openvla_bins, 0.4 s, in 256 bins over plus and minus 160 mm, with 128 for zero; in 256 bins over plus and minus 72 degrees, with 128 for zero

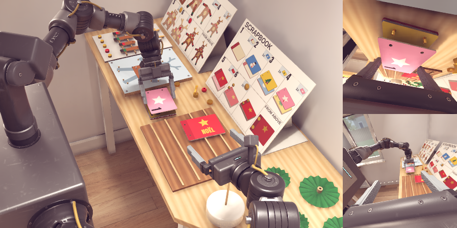R 101 70 1045, -44 -46 77, 89 -32 32, 110. L -44 -59 1584, 18 98 10, 95 -20 23, 97. Camera 1078, 1 -74 -68

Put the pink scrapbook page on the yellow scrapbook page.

128 128 128 128 128 128 255 127 128 131 128 128 128 220
